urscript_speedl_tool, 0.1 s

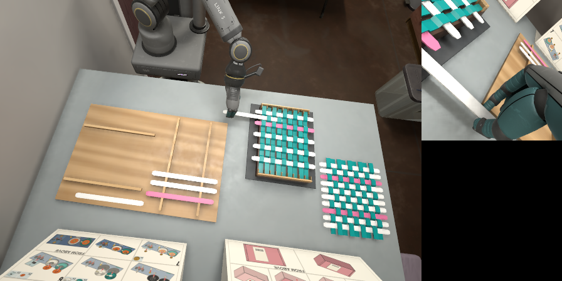R 103 652 336, 0 100 0, -16 0 -99, 6, tips 13 26 104, 13 51 105, 5 37 61. Base. Camera 690, 4 94 33, 100 -5 0

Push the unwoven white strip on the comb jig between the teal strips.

speedl(in_tool([0.058, 0.007, -0.005, 0.00, 0.00, 0.00]), a=5)
rq_move(243)
set_thumb([0.000, 0.000, 0.000])
set_index([0.000, 0.000, 0.000])
set_middle([0.000, 0.000, 0.000])
set_base([0.000, 0.000, 0.00])
